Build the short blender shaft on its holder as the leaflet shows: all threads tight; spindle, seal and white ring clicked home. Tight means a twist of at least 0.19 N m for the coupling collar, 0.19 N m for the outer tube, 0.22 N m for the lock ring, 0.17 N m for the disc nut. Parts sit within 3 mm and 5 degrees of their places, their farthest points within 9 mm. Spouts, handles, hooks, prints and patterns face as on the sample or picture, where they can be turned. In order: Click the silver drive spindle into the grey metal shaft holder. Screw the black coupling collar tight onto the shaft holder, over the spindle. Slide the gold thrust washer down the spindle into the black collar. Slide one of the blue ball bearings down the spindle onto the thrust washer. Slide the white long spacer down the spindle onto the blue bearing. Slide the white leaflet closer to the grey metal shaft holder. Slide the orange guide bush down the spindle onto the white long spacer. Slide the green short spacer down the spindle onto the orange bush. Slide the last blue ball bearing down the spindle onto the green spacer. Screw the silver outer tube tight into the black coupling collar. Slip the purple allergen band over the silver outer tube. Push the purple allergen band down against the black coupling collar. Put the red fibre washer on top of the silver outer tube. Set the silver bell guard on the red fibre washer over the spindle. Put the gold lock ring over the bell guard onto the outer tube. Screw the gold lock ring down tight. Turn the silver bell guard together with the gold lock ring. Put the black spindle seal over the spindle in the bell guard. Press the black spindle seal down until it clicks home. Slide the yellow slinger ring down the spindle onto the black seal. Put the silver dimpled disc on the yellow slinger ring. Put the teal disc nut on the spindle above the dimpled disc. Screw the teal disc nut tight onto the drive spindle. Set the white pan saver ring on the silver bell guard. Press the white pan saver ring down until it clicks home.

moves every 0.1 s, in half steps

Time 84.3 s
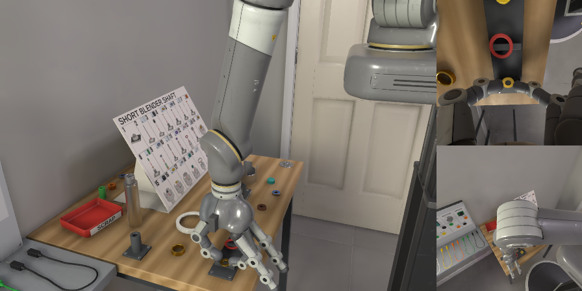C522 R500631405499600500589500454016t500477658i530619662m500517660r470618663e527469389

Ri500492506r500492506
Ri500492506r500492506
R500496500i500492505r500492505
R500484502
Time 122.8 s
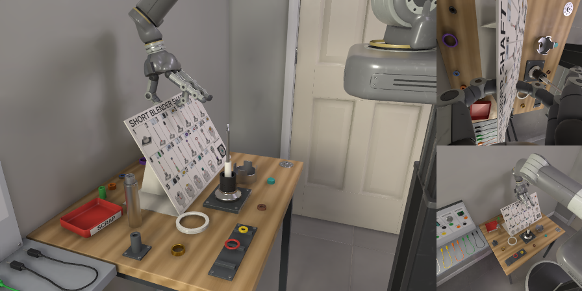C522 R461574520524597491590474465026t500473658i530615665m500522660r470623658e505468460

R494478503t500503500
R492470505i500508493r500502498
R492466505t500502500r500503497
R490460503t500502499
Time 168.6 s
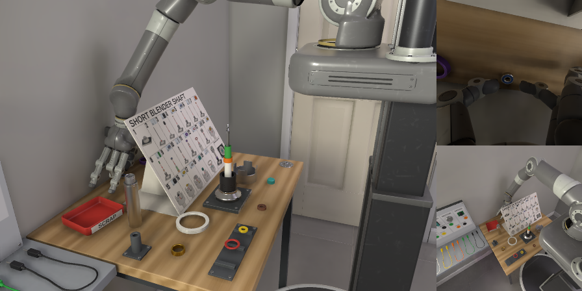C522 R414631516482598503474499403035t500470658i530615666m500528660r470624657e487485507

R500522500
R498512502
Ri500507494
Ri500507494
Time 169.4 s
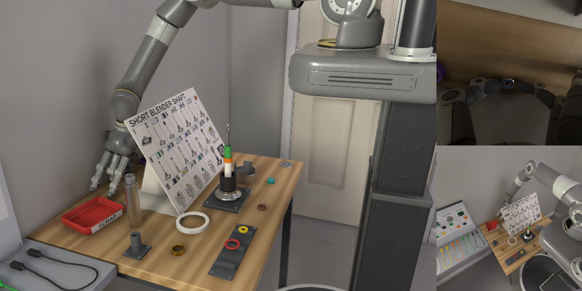C522 R414634516482598503474498403028t500474658i530623658m500524660r470624657e487488507

Rt500503500m500495500
Rm500495500
Rt500503500m500495500
Rt500503500m500495500
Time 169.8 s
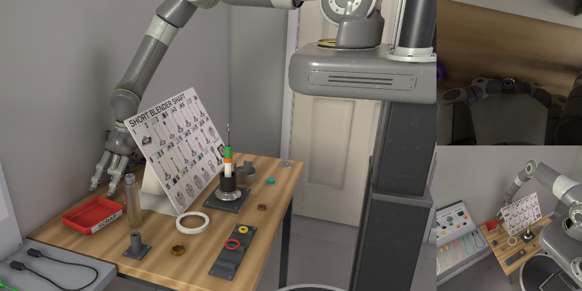C522 R414634516482598503474499403020t500476658i530625657m500519660r470624657e487488507

Rt500504500m500495500
Rt500499500m500499500
Rt500501499i500499501m500496498r500499502
Rt500502498i500496504m500495497r500494505
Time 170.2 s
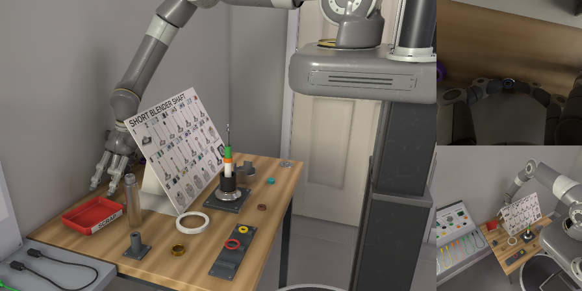C522 R414634516482598503474499403018t500476658i530624657m500518660r470625657e487487507

Ri500493506r500493506
Rt500504498i500492507m500494497r500492506
Rt500505498i500492506m500493497r500496503
Ri500492506r500497502
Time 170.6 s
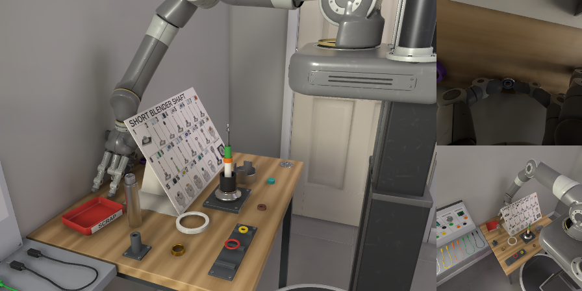C522 R414633516482598503474498403018t500476658i530617663m500518660r470611668e487488507

Ri500492506m500492497r500498501
hold
R500496502i500492506m500492496r500501499
R500484502
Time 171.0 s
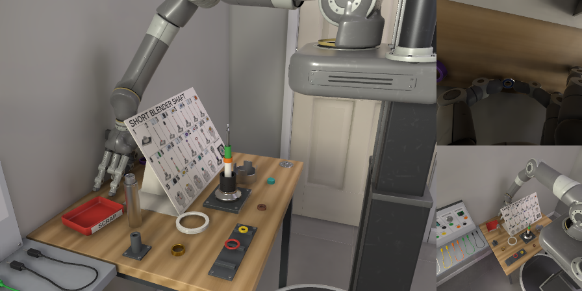C522 R414632516482598503474498403018t500476658i530613667m500517661r470604673e487487508

R500470500
R500456498
R500446498
R500446500
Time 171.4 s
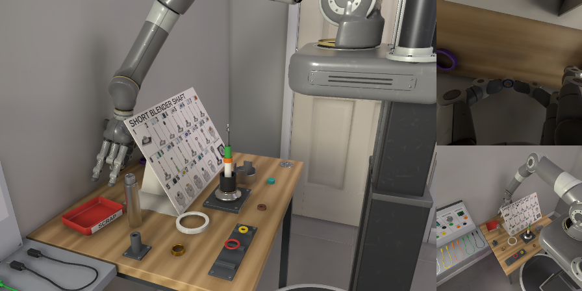C522 R414623516482598503474499403018t500476658i530608670m500517661r470604673e488479507

R500448500
R500448500
R500446500
R500446500
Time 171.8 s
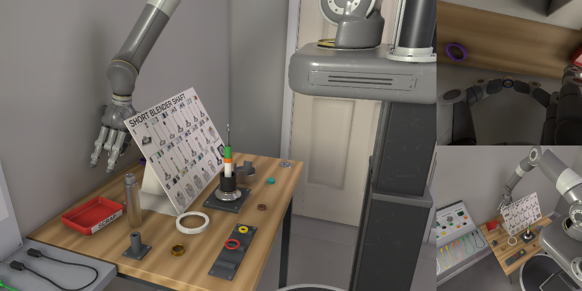C522 R414611516482598503474499403018t500476658i530608670m500517661r470604673e491469507

R500448500
R500450500
R500448500
R500446500
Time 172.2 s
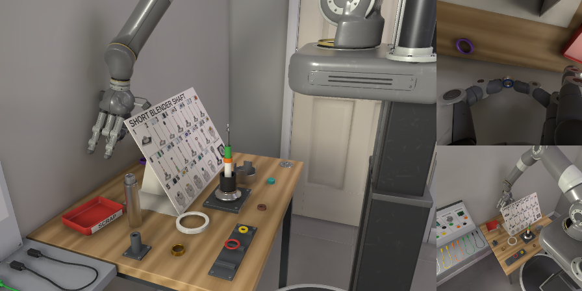C522 R414599516482598503474499403018t500476658i530608670m500517661r470604673e494461507

R500446500
R500448500
R500448498
R500448500
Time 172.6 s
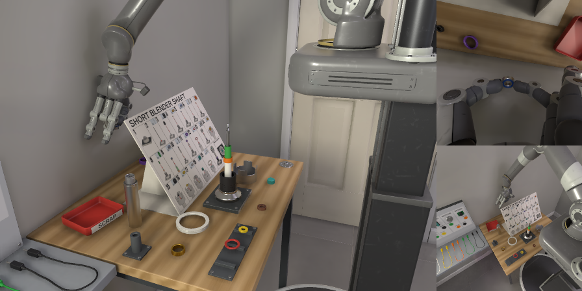C522 R414587516482598503474499403018t500476658i530608670m500517661r470604673e498453506

R500448500
R500448500
R500448500
R500448500
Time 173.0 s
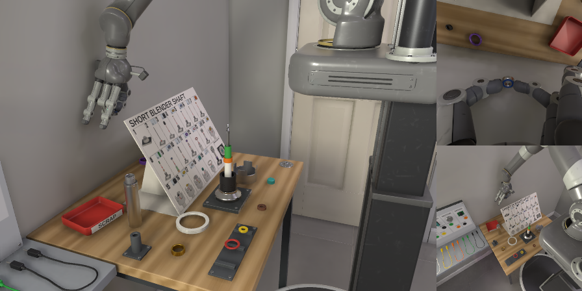C522 R414576516482598503474499403018t500476658i530608670m500517661r470604673e502446505

R500446500
R500446500
R500448500
R500448500
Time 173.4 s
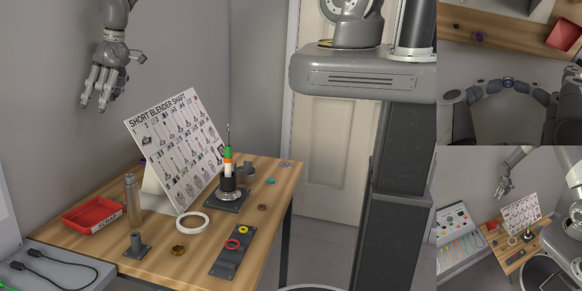C522 R414564516482598503474499403018t500476658i530608670m500517661r470604673e506440504

R504450498
R511454493
R532466481
R559486465500502498500
